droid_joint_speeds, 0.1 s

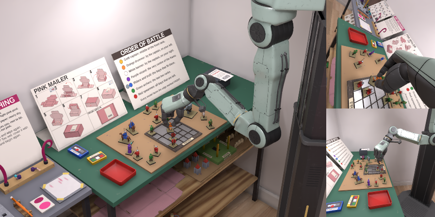R joints 48 -10 115 29 -73 -60, 429 -239 127, 11 -20 -97, 99 14 8, 1, tips 20 41 148, 22 69 150, 8 54 76, -13 52 68. Torso joints 782. Base. Camera 287 1518 1370, 8 -83 -55, -100 -9 -1

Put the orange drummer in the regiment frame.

[0.45, 0.30, -0.31, 0.65, -0.90, -1.35, 1.00, 0.000, 0.000, 0.000, 0.000, 0.000, 0.000, 0.000, 0.000, 0.000, 0.000, 0.000, 0.000, 0.000, 0.000, 0.000, 0.00]
